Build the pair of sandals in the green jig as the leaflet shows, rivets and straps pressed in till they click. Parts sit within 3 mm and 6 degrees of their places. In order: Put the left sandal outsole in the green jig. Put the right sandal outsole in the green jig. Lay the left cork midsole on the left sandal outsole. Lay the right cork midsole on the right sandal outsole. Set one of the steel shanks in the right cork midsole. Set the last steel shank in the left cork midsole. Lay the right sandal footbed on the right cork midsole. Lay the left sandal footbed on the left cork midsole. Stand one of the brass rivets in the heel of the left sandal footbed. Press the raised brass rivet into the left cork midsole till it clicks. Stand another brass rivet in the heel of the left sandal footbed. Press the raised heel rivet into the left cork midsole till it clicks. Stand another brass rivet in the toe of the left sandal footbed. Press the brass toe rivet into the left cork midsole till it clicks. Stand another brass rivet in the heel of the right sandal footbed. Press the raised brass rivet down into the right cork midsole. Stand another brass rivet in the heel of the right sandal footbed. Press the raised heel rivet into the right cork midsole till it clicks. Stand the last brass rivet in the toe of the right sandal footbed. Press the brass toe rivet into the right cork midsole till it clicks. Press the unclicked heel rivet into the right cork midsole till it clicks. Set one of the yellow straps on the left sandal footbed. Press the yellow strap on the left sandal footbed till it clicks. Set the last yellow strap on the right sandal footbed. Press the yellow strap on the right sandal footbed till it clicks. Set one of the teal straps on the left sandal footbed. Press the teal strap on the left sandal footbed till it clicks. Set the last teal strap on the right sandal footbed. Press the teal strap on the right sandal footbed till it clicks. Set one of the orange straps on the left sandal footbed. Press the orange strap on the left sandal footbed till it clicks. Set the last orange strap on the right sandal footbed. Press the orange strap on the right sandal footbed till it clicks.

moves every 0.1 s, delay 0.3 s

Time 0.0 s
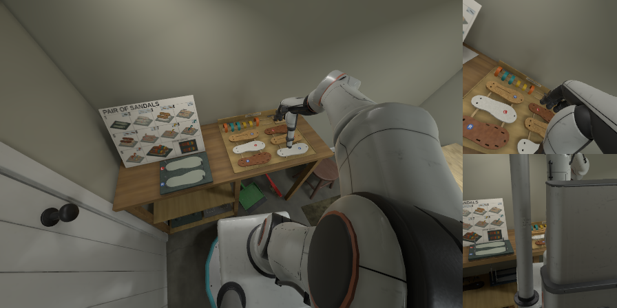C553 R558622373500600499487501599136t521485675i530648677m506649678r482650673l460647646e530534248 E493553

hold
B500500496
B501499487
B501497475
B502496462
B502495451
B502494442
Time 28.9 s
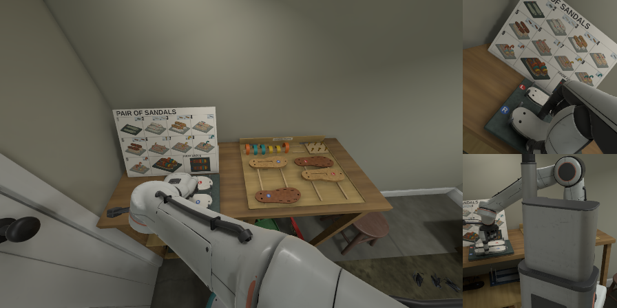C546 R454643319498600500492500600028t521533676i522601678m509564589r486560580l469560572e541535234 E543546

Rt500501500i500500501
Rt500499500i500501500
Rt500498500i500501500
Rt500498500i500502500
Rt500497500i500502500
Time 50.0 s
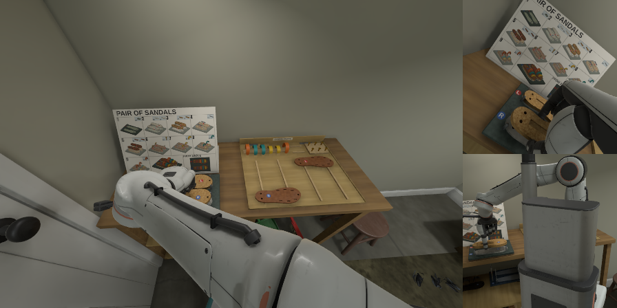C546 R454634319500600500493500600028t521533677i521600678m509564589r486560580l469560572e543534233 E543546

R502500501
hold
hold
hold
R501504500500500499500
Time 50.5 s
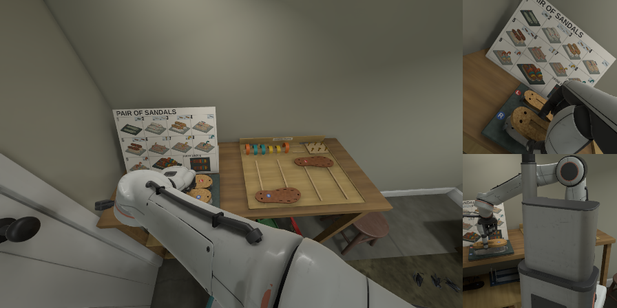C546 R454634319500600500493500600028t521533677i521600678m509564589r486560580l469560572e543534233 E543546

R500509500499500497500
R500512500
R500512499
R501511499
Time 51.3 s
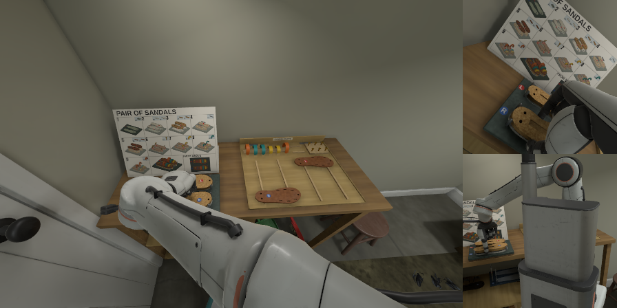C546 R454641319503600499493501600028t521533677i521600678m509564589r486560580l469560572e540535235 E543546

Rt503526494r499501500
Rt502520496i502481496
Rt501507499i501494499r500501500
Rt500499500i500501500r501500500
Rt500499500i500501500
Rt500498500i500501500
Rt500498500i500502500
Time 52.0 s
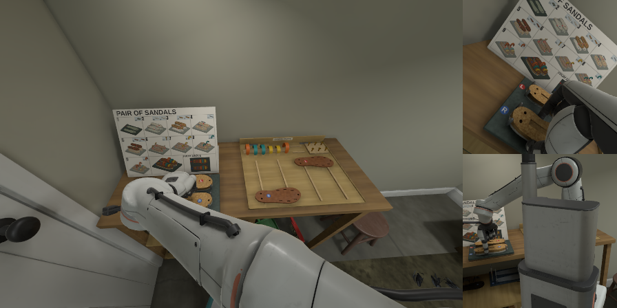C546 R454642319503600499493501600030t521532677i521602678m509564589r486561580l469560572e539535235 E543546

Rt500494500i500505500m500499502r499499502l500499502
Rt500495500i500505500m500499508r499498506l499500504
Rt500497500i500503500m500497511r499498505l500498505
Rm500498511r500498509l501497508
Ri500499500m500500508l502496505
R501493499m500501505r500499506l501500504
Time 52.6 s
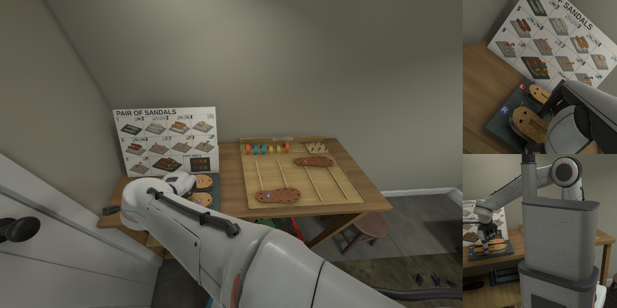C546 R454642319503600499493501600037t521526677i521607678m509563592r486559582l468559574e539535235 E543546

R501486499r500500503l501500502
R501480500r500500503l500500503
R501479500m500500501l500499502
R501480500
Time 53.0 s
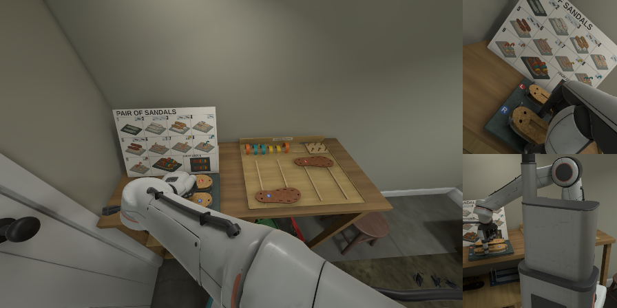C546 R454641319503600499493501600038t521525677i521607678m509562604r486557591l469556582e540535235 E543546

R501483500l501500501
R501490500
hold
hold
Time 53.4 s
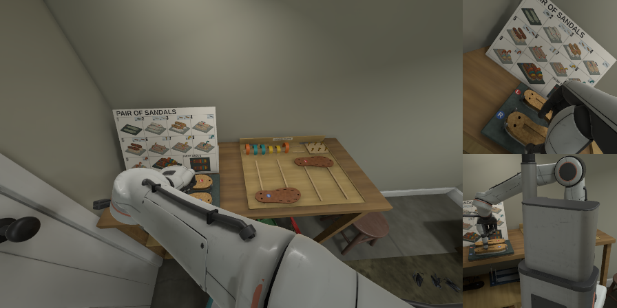C546 R454632319502600499493501600038t521525677i521607678m509562605r486557594l469556584e542535233 E543546

hold
R502499500 B502500502
R504499500500501500500 B505501507
R505499500500503500500 B508501512
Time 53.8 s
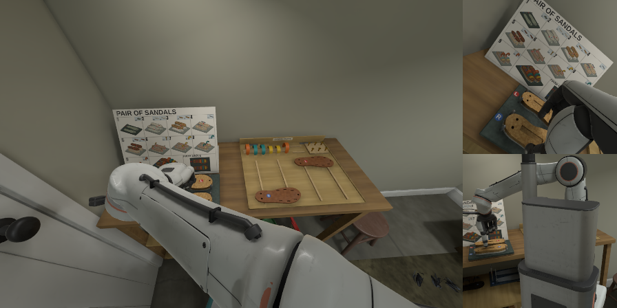C546 R454630319503600499493501600038t521525677i521607678m509562605r486557594l470556585e543535233 E543546

R506499500500503500500 B511501516
R506499500500503500500 B513501518
R507500501500504500500 B513502518
R506500501500504500500 B512502517
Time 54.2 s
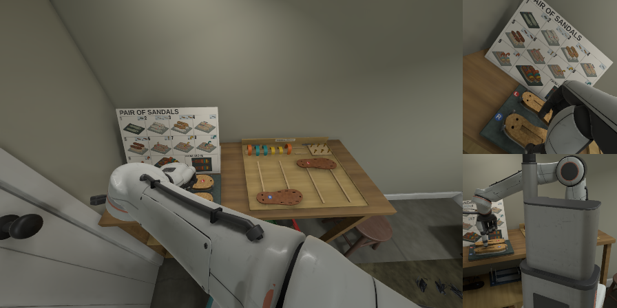C546 R455630319503600499496501600038t521525677i521607678m509562605r486557594l470556585e543534232 E543546

R505500500500503500500 B510502515
R504499499500502500500 B507501511
R503499499 B504500506
hold
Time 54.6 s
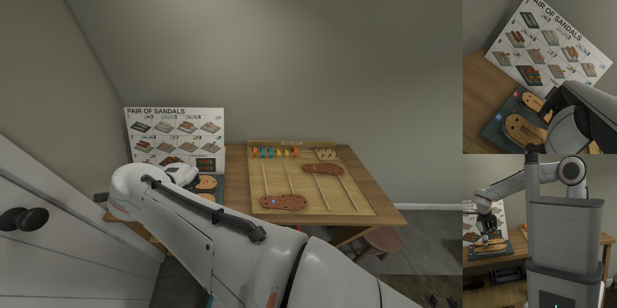C546 R457630320502600499501501600038t521525677i521607678m509562605r486557594l470556585e543534232 E543546

hold
hold
hold
hold
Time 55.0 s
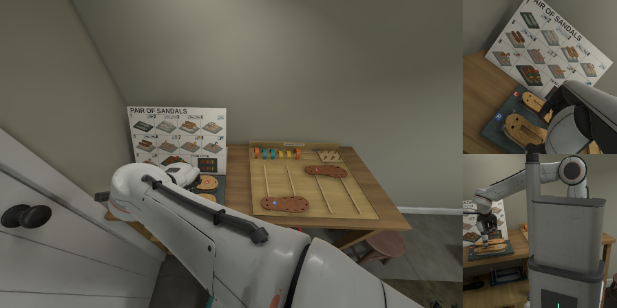C546 R458630320502600499502501600038t521525677i521607678m509562605r486557594l470556585e544534232 E543546

Re498495501
hold
Re498495501
hold
hold
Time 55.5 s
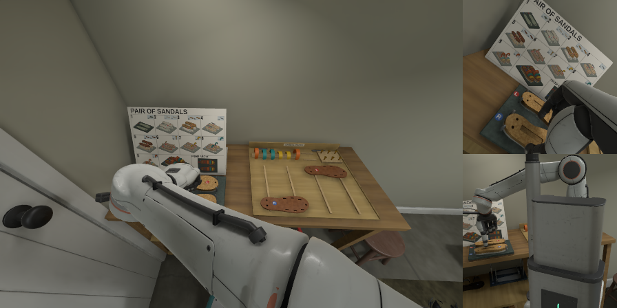C546 R458631320502600499502501600038t521525677i521607678m509562605r486557594l470556585e543535232 E543546

hold
hold
R508499503500499500500t500505500i500496500
R516499507500498500500t500507499i500493499m500500499r500500499l500500499
R524499511501496500500t500503500i500498500m500500501r499500500l500499500
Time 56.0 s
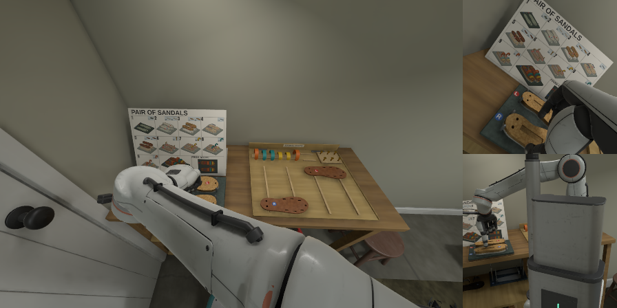C546 R458632319502600499502501600038t521525677i521607678m509562605r486557594l470556585e543534233 E543546

R530499513501495500500t500506499i500494499m500500499r500500499l500500499
R536499516501494499500t500499500i500501500m500500501r500500501l500500501
R541499518502492499500
R546499520502490499500i500502501
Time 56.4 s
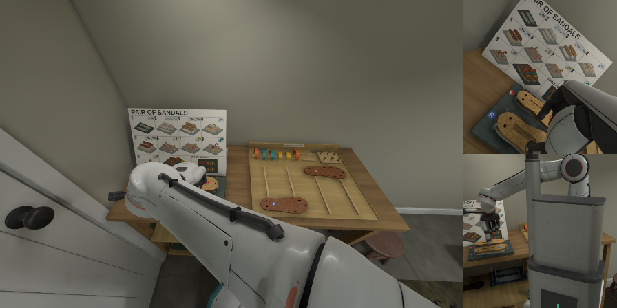C546 R466632323503600499497501600030t521530676i522603678m509561605r486557594l470555584e548534230 E543546

R547499521502489498500l501500500
R548499521503488498500r500500499
R547500520503487498500
R542499518503488498500
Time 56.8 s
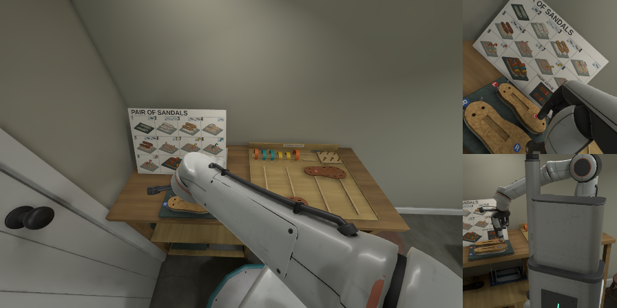C546 R481632331504600501486500599031t521530676i522603678m509561606r486557594l470556585e554534225 E543546

R536499516502489498500
R534499515502490498500
R534500514502490498500
R533500514502490498500
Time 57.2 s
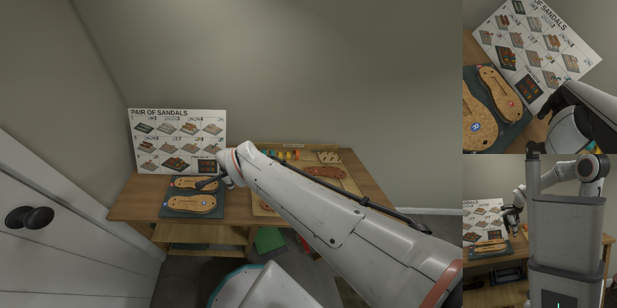C546 R500632340505600505467497594031t521530676i522604679m509561606r486557594l470556585e555534220 E543546

R533499514502490498500
R533499514502489498500
R534500514502488498500
R537500516502487498500
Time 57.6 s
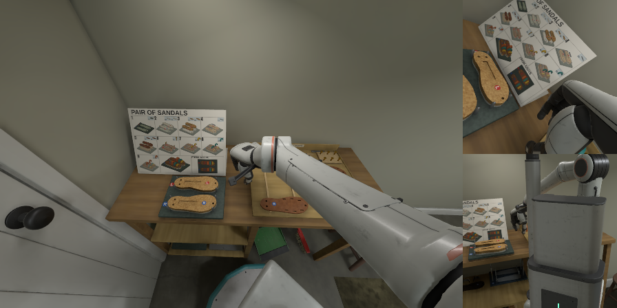C546 R515632347506599508453496588031t521530676i522604679m509561606r486557594l470556585e554534220 E543546

R541500517502486498500
R545500519503485497500
R547500520503484497500
R548501521502483497500
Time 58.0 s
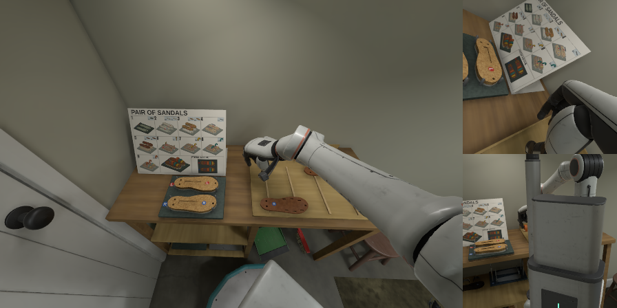C546 R529632354507599512438495578031t521530676i522604679m509561606r486557594l470556585e552534227 E543546

R549501521502483497500
R548501520502485497500
R547500519502485498500
R548500520502485498500
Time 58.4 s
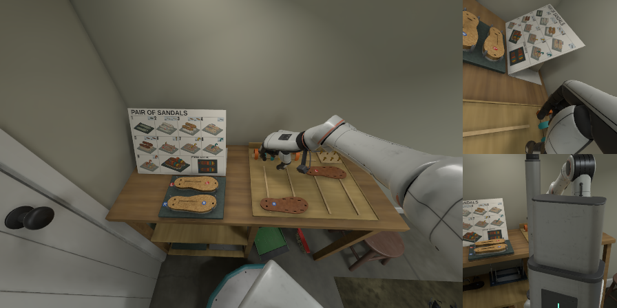C546 R549632363506598517420494560031t521530676i522604679m509561606r486557594l470556585e555535241 E543546

R548500520502486497500
R546501520502487497500
R547500520501487497500
R548500520501488497500
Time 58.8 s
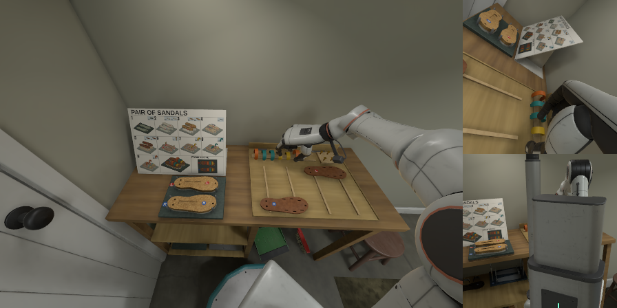C546 R572632374503597522407495537031t521530676i522603679m509561606r486557594l470556585e567543262 E543546

R547500520502489498500
R543500519502490498500
R539500517501492498500
R534500516501494498500
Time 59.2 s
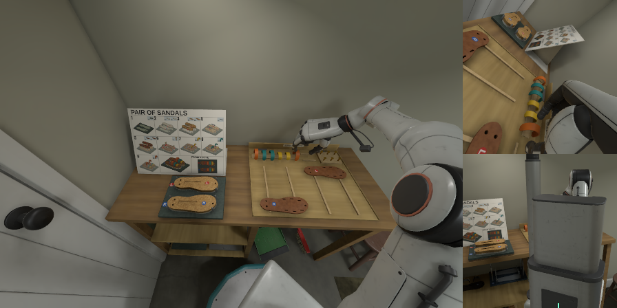C546 R590633383502597525402497520031t521530676i522603679m509561606r486557594l470556585e577552274 E543546

R529501513501495498500
R522502510501497499500
R519503508500498499500
R513506506
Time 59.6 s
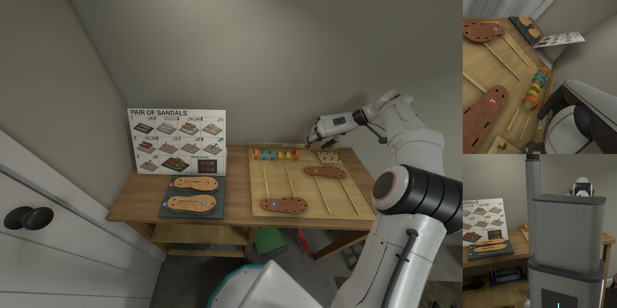C546 R609633392499596527400498506031t521530676i522603679m509561606r486557594l470556585e591575290 E543546

R509510504
R504506502501500499500
hold
hold
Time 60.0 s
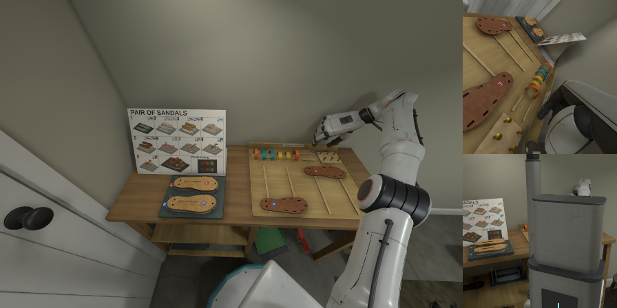C546 R616635395499596527400498503031t521530676i522603679m509561606r486557594l470556585e596588295 E543546

R500499499
R500500499
R501503500
R502506501502500500500
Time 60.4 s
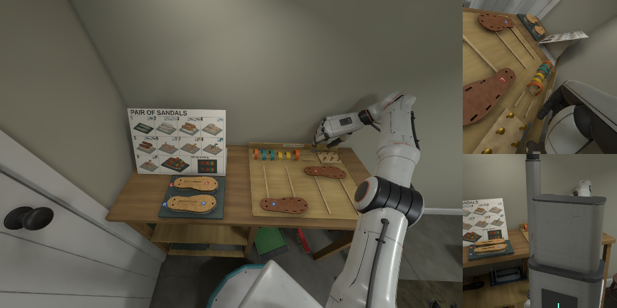C546 R617637396500596528400499502031t521530676i522603679m509561606r486557594l470556585e596591296 E543546

R503510502503500500500
R503511503
R502513503501500499500
R501512501
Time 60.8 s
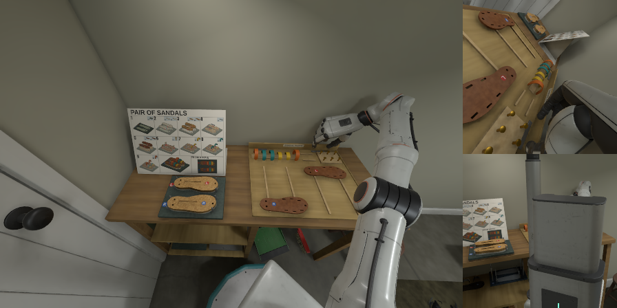C546 R618639396500596529400499502031t521530676i522603679m509561606r486557594l470556585e596591296 E543546

R500507500
R500506499
R498504499
R494501499
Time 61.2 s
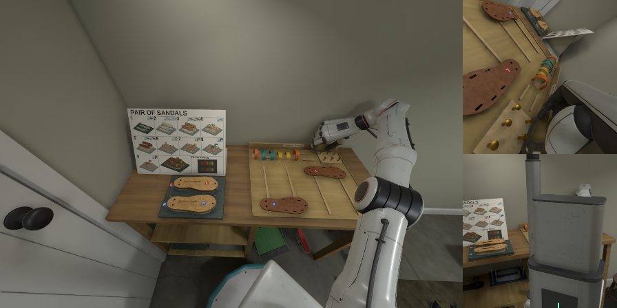C546 R619644398500595530400499502031t521530676i522603679m509561606r486557594l470555585e597591296 E543546

R491499499500500500500
R488499499i499500499l499500500
R486499499
R484499500
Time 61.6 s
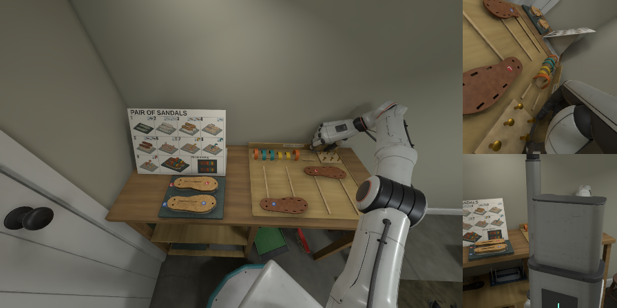C546 R617646398500595531400499502031t521530676i522603679m509561606r486557594l470555585e595587295 E543546

R482499500t500501500
R481498499l501500500
R481498500t500510499i501492499m500500497r500501498l501500498
R482499500t501518497i502484497m500499495r500500496l501501496
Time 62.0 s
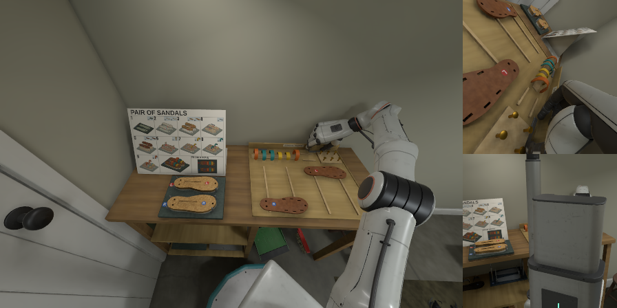C546 R612646398500595531400500502032t522529676i521603678m509562606r486557594l469555585e592582294 E543546

R486499499t501521496i502481496r500500496
R488498499t499493501i499507501m500501503r500500502l500500502
R490499499i498514503m500500503r500500503
R493499499l500500504
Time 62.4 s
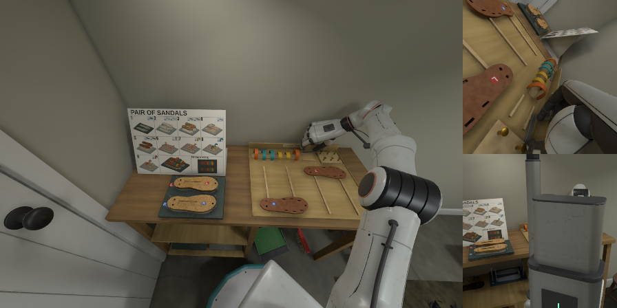C546 R603646399500595531400500502014t522541675i523592676m509561602r486557591l470556582e587575292 E543546

R497499499m500500501r500500501l500500503
Rt500497500
hold
Rt499498500
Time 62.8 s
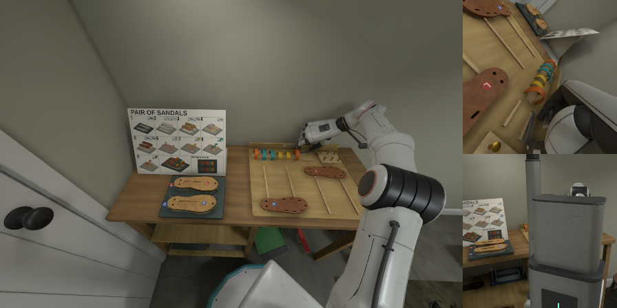C546 R600646399500595531400500502028t522532676i521602678m509561604r486557593l470556584e586573291 E543546

R500498499t499500500
R501495499
R502490499
R503486499
R501483498l500500499
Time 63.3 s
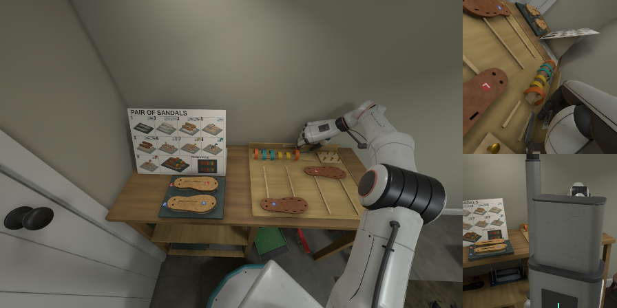C546 R599646399500595531400499502031t522529676i521603678m509561605r486557594l470555586e586573291 E543546

R498482496499503500500
R496482494498506500500
R495486491498508500500
R493493490498510500500
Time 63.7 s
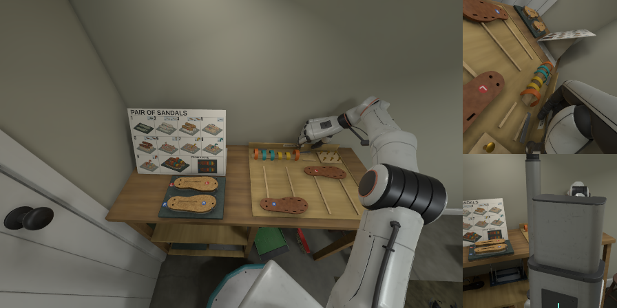C546 R600640398500595531400499503031t521530676i521603678m509561605r486557594l470555585e585571290 E543546

R495497493498507500500
hold
R501499498500500500500
R500499498
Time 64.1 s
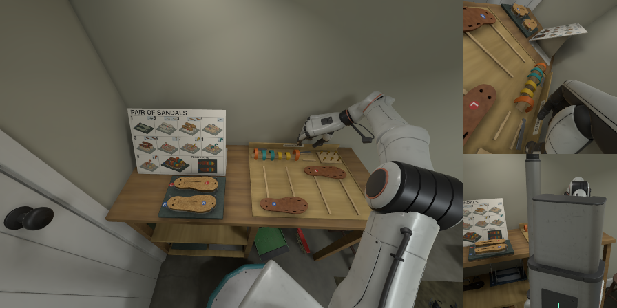C546 R598636395504596528401500514031t521530676i521603678m509561605r486557594l470555585e582564286 E543546

hold
hold
hold
hold
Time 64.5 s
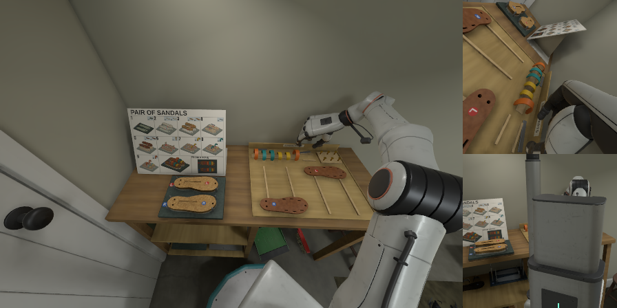C546 R597636395504596527401500516031t521530676i521603678m509561605r486557594l470555585e582563285 E543546

R499498498
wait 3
R503503500496497500500
R506508501492493501500
R506514502490493501500
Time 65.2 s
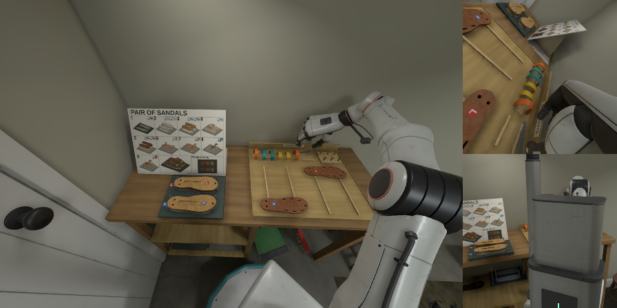C546 R597636394504596527401500516031t521530676i521603678m509561605r486557594l470555585e582563285 E543546

R504515501492495501500
R501515500495497501500
R500514500
R500511500
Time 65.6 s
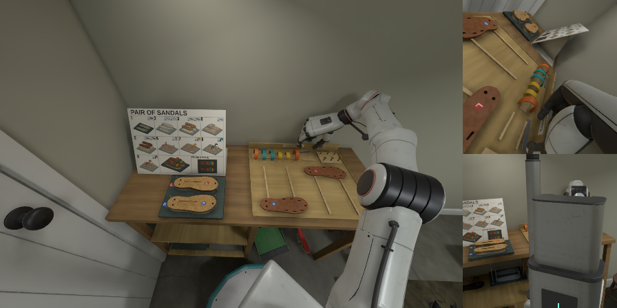C546 R599639395502598518400500509031t521530676i521603678m509561605r486557594l470555585e585574293 E543546

R500508499
hold
hold
R500501499t501500500
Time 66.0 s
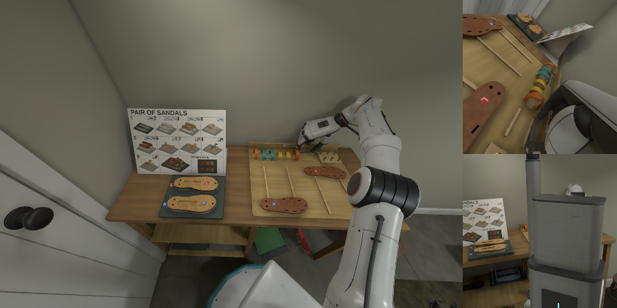C546 R599645395501599514400500506031t521530676i521603678m509561605r486557594l470555585e587581297 E543546

hold
Rt501503500i500497500
Rt500508500i500492500
Rt500501500i500499500
Rt501505499i501494499m500501499r500500499l500500499
R500501499500500499500t502510498i502488498m500500496r500500496l500500496
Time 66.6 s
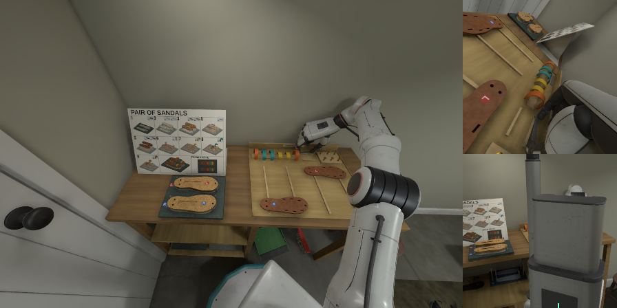C546 R599646395500599514400500506030t521531676i521602678m509561605r486557594l470555585e587581297 E543546

Rt502519496i503480496m500499495r500500496l501500496
Rm500500495r500500496l501501496
Rm500500495r500500496l501501496
R501500498m500500495r500500496
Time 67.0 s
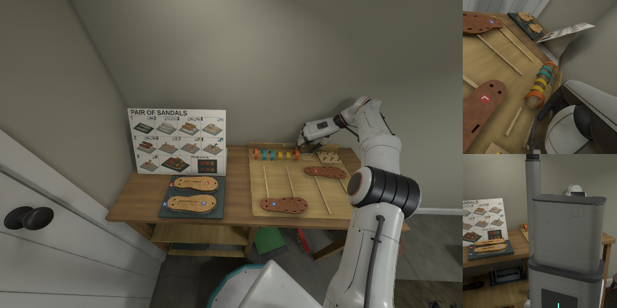C546 R599646395501599515400500506025t521534676i522600678m509562603r486557591l470556582e587581296 E543546

R501498498m500500496r499501496l500501497
R501495498m500500496r499501496l500501497
R500489498m500500496r500501496l500501497
R500485497
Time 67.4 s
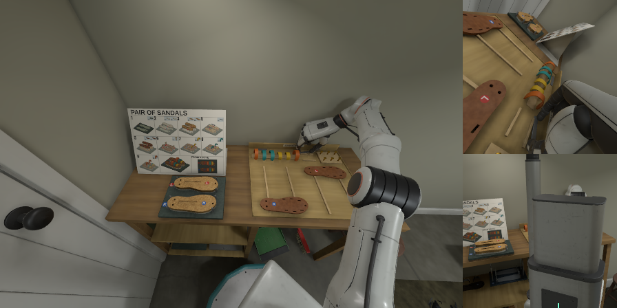C546 R599646395501599515400500506025t521534676i522600678m509561596r487557586l470557578e587581296 E543546

R500482497m500501497r500501497l500501497
R499482497
R498482497
R494482496m500502498r499502499l500501499
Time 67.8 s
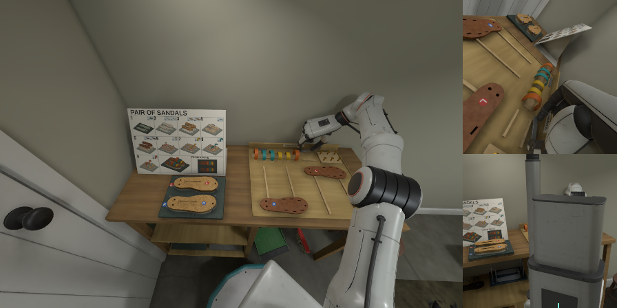C546 R599641395501599515400500506025t520534676i522599678m509562591r486558582l470558574e586580296 E543546

R484484491
R474487485
R466491480500501500500r500502499
R462496478
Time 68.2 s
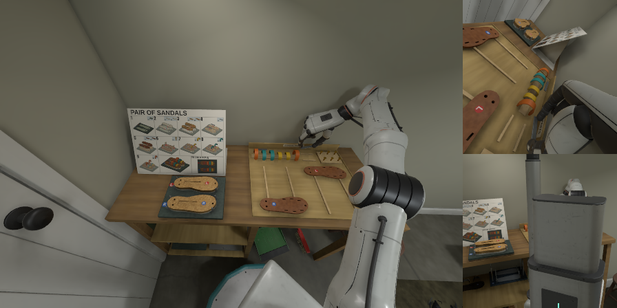C546 R597634394501599514400500506026t520534676i522599678m509563589r486559580l469559573e586579295 E543546

R458498477500501500500
R454498475
R452498473500501501500
R453498473500502501500
